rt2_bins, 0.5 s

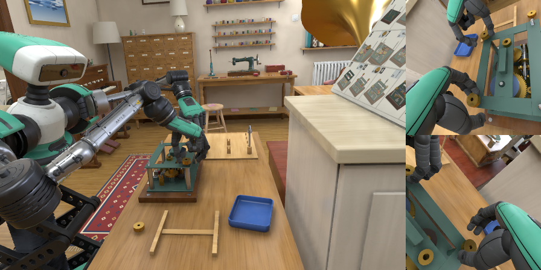R 588 -87 121, -1 0 -100, 94 33 -1, 36, tips 19 19 125, 24 70 125, 6 70 125, -10 40 66, -21 39 60. L 568 87 123, 0 -1 -100, -54 84 -1, 35, tips 16 -25 125, 24 -72 126, 7 -78 127, -10 -40 66, -21 -39 60. Base. Camera 691 -789 435, -8 94 -33, 100 7 -6

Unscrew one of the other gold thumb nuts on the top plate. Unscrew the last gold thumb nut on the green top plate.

0 112 119 128 129 128 123 173 128 128 128 128 128 128 128 128 128 128 128 128 128 128 128 138 113 128 128 129 123 176 128 128 128 128 129 128 128 128 128 128 128 128 128 128 128 128 128 128
